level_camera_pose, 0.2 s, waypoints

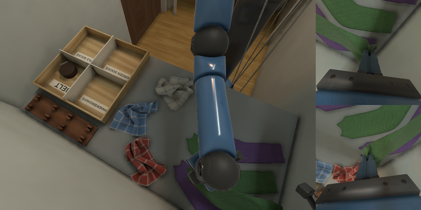R 108 573 -3, 0 100 0, 55 0 -84, 4. L 345 574 -134, 0 100 0, 100 0 -6, 4. Base. Camera 731, -4 93 37, 100 4 0
R527643249500600500555500416004 L586644216500600500600500494004 B500500500

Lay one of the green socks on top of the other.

R527643249500600500555500416002 L586644216500600500600500494006
